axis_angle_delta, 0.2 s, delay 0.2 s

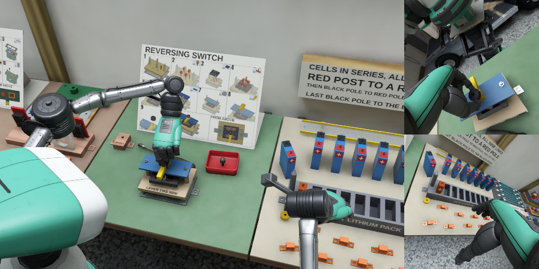R 535 -308 1069, 0 0 -100, 100 0 0, 96, tips 15 -12 123, 21 106 124, 4 106 125, -13 107 122, -28 104 102. L 502 175 980, 0 -1 -100, 88 48 0, 12, tips 16 -27 124, 15 -64 125, 6 -45 63, -10 -43 56, -22 -42 51. Base. Camera -41 -550 1926, 50 52 -69, 68 -73 -5

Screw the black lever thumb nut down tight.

right position: -0.1 0.0 0.0
left position: -0.2 0.2 0.0; rotation: 0.02 0.00 -1.00 34.7; gripper: 0.0; thumb: 0.0 -1.1 -0.3; index: 0.2 1.1 -0.4; middle: 0.0 0.0 0.0; ring: 0.0 0.1 0.0; little: 0.0 0.0 0.0
base: 0.0 0.0 0.0
